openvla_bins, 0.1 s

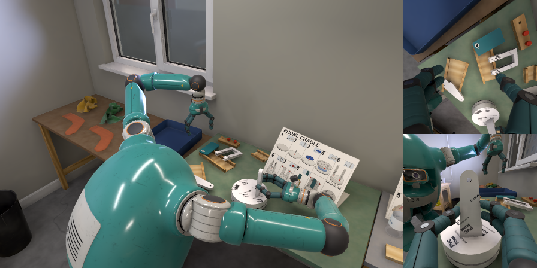R 242 199 1097, -89 -24 38, 45 -49 75, 31, tips 0 -24 145, 12 24 146, -12 26 146. L -7 -24 1305, 3 84 54, 94 -20 26, 97, tips 0 58 145, 12 -56 146, -12 -56 146. Base. Camera 855, -2 -85 -52

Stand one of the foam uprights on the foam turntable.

128 124 126 128 128 128 33 128 120 133 128 135 131 128 135 131 128 128 128 128 128 128 197 128 128 128 128 128 128 128 128 128 128 128 128
